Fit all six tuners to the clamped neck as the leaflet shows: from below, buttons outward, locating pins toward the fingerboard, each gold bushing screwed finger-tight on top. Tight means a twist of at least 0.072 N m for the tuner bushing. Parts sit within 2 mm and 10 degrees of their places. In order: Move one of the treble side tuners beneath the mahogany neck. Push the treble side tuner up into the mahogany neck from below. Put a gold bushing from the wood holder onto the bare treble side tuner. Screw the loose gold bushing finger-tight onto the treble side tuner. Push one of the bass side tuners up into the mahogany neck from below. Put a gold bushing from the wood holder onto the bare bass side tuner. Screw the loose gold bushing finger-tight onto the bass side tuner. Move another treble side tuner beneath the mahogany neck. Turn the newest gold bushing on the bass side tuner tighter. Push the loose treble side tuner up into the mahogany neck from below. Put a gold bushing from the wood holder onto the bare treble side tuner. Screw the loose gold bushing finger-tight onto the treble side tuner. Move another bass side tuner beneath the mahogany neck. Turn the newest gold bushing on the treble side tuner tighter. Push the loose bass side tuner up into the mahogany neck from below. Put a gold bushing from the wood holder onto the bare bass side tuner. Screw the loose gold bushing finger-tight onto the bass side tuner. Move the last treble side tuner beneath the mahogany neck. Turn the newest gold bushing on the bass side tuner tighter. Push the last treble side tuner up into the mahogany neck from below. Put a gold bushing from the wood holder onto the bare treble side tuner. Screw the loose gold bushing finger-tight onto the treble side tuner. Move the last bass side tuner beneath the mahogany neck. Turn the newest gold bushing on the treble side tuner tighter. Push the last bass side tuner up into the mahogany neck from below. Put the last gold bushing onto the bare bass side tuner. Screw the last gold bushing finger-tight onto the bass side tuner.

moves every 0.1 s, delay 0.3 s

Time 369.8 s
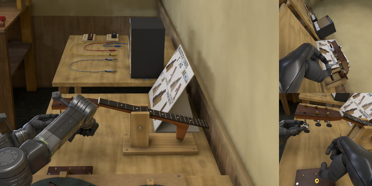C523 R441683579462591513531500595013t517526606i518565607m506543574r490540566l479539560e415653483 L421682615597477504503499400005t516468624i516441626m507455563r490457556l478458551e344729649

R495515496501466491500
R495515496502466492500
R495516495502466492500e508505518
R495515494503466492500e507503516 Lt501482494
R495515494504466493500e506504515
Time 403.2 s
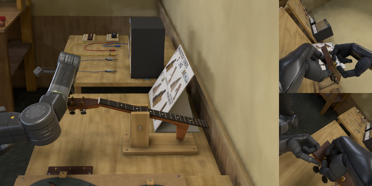C523 R424667615500600499455501589006t518532606i518563608m506543574r490540566l479539560e428640523 L421672615596473507507499400005t515468624i516441626m507455563r490457556l478458551e349727645

R497498500500453499500i501494500e491486544
R497497500500475499500t500497500i500494500
R498499500t499501497i500496497r500500499l500500499
Rt500509494i502492494m500500497r500500497l500500497 Lt502482494i503519492
Rt501516491i503488490
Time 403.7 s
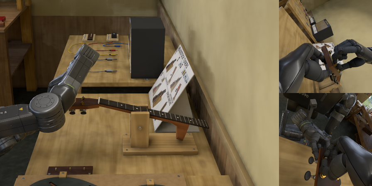C523 R423667616499600501400499510001t519535607i519557609m506543574r490540566l479539560e426640548 L421672615596473507506499400005t515468624i516441626m507455563r490457556l478458551e349727645

Rt501516491i503486490m500500497r500500497l501500497
R499499500499514499500t500513493i501488493m500500497r500500497
R500499501499534500500t501514493i503487493m500500497r500500497l501501498e506501469
R501500500500551500500t500516491i500486491m500500497r500500497l500501498
R501500499500558500500t502518490i499485490m500500497r500500497l500500498
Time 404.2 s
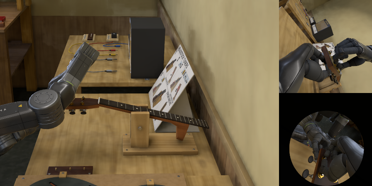C523 R423667616500600500400500507001t519534606i519557608m506544571r490540563l479539557e425640549 L421672615596473507506499400005t514468624i515441626m507455563r490457556l478458551e349727645

R501500500500559499500m500500497l500500498
R501500500500558500500m500500497r500501498l500501498
R501500500501558499500m500500497r500501498l500501498e492481456
R501500499501557499500
R500500499501553499500m500501499r500501499l500501499
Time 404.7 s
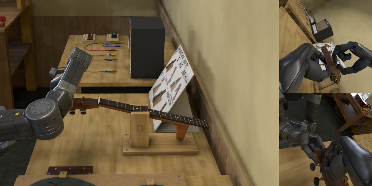C523 R424667616500600499433501574001t518534606i519557608m506544566r490540559l479540553e428639529 L421672615596473507507498400005t514468624i515441626m507455563r490457556l478458551e349728645

R500500499501545500500e487468486
R500500499501540500500
R500500498500537500500r499501499 Lt504482494
R499500498500537499500
R499500498500537499500
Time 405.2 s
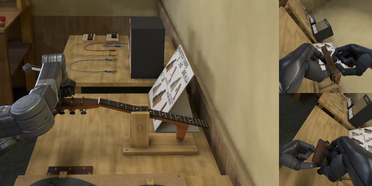C523 R424667615500600500521500598001t518534606i519557608m506545563r490542557l478542551e422624514 L421672615596473507507498400005t514468624i515441626m507455563r490457556l478458551e349727645

R499500498500536499500
R499500498499536500500e490476523
R499500498499537500500
R499500498499537500500
R498500497500537499500
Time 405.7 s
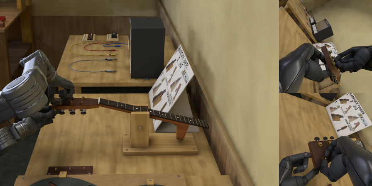C523 R424667615500600501569500573001t517535606i519557608m506545563r490542556l478542551e418615518 L421672615596473507506498400005t514468624i516441625m507455563r490457556l478458551e349727645

R498500497499537499500e488484533
R498500497499537500500
R498500497499537500500
R497500497499537500500e489492534 Lt505481494i503517493
R497500496499537500500t508518489r500501500e485490534
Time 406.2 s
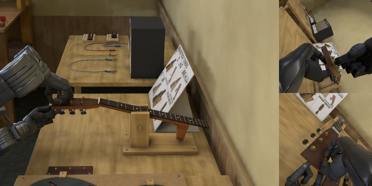C523 R424667615500600501598500521001t516534607i519557608m506545563r490542556l478542551e413605532 L421672615596473507506498400005t514468624i516441625m507455563r490457556l478458551e349727645

R497500496499530500500e486491526
hold
R497500496499506500500
hold
hold
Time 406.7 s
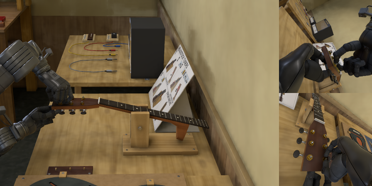C523 R424667615500600500592500461002t514534607i519557609m506545563r490543556l478542551e406600548 L421672615596473506506498400005t514469624i516441625m507455563r490457556l478458551e349727645

Rt507514492i502487492 Lt504486496i502513496
Rt503505498i501495498 L499497500t502495499i501504499
Rt500499500i500501500 L499498500t500501500i500499500
L499499500t500501500i500499500
Rt499498500i500502500 Lt500502500i500498500
Rt499497500i500503500 L498501500t501502500i500498500
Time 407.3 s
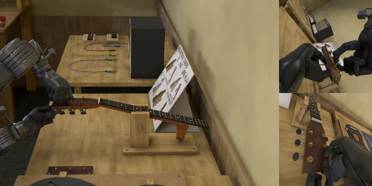C523 R424667615501600500591499459002t515534607i519557609m506545563r490543556l478542551e406600548 L421672615596473506506498400006t514469624i516441626m507455563r490457556l478458551e349727645

R498497501t500494500i499507499m500500502r500499501l500499501 L495504500t501505500i500494500m500500502r500501501l500501501
R499493500t501494500i498508499m500499506r500500503l500500503 L491507500t501502500i499495500r500502503
R499487498502499499500t503497500m500500506r500499504l500499504 L490509501501503502500t501506500i500490499m500503504r501503503l501503503e491503511
R499482493505498498500m500500506r500498507l501497504 L492510503501507504500t501509500i500490500m500501504r500501506l500501504e489502518
R499478486510495496500t501494500i499506500m500500505l501498505 L494512509501513508500t501507500l501501503e484501532
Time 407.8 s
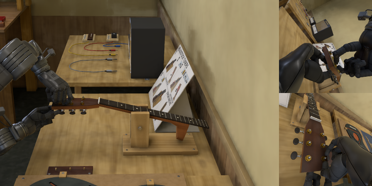C523 R423667614500600500591500459010t514529607i519563608m506544564r490542557l478541552e406600548 L420673615596472507507498400013t514474624i515436626m507455564r490458557l478458551e349728645

R499475478515492494500t500491502i499508500m500499504r500499505 L497515517501517510500m499500506r500501503e478498545
R500475470521489492500t500493501r500500502 L505514527502521512500m499500506r500500502l501500502e476489563
R501475464526486492500t500497499m500500501r500500501l500500501 L515512536503524512500r500500502l500500502e476475577
R501477461529485493500 L525506543504523511500
R501478460529485494500 L531503549504521510500r500500502l500500502e473458574
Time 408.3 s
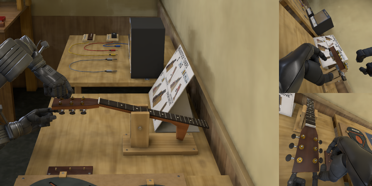C523 R424656607507598519595500468025t516519608i516574608m506543573r490540565l478539559e406597529 L418680621598485485484499401026t515482624i515425626m506457572r490460563l479461556e339727663

R500480464527487495500 L529498552504520509500e466459560
R501483469523488497500l501500501 L521497552504520508500l500500502e460461550
R500487477518491498500 L508497548503519506500e458461542
R500491485512494499500 L498498540503517504500e460462534
R499494493 L491499529503513503500l501500500e466468524
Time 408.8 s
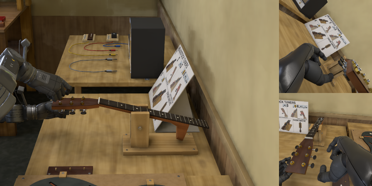C523 R425646592505578562600500491026t516519606i516575608m506544574r490540566l478539559e403613485 L430683642587502450450500413026t515482624i515425626m506456574r490460566l478461559e324709696

R500497498 L490499518502509502500e475476515
R500499500500500500500 L493499508501505501500e486487507
hold
hold
hold
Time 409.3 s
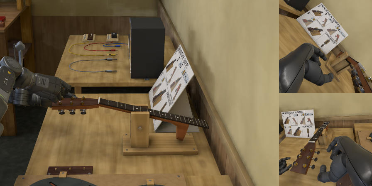C523 R425643588503571570600499497026t516519606i516575608m506544574r490540566l479539560e400620477 L427683654574508434433500425026t515482624i515425626m506456574r490460566l479461559e310695706

L499499500
L499499500
hold
hold
R500499499 L500499499
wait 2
L499498499
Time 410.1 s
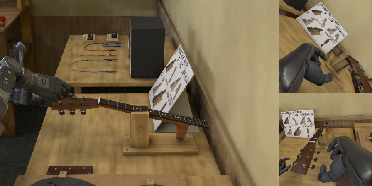C523 R425643588503571570600500497026t516519606i516575608m506544574r490540566l479539560e400620477 L427683654574508433433500426026t515482624i515425626m506456574r490460566l479461559e309695706

hold
hold
hold
hold
hold
hold
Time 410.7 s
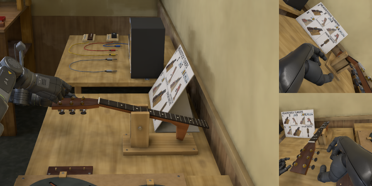C523 R425643588503571570600500497026t516519606i516575608m506544574r490540566l479539560e400620477 L427683654574508433433500426026t515482624i515425626m506456574r490460566l479461559e310695706

hold
hold
hold
hold
hold
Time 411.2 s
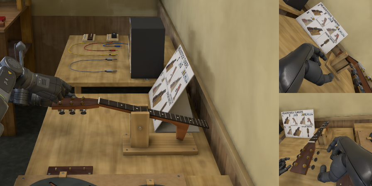C523 R425643588503571570600500497026t516519606i516575608m506544574r490540566l479539560e400620477 L427683654574508433433500426026t515482624i515425626m506456574r490460566l479461559e310695706

done
